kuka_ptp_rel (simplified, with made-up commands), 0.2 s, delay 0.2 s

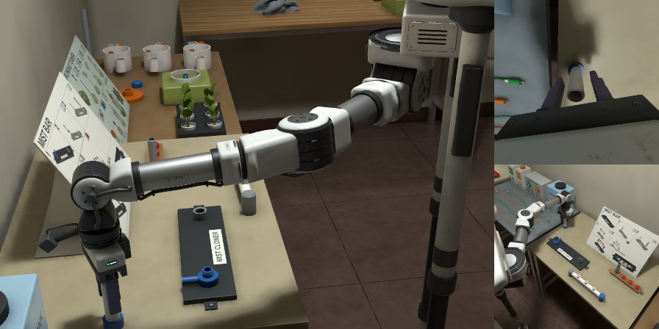R joints -73 92 98 50 84 86 -19, 695 507 61, -1 0 -100, 67 -75 -1, 49. Torso joints 641. Base. Camera 206 1382 803, 23 -86 -45, -97 -24 -3

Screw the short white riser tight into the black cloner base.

GRIP(20.2)
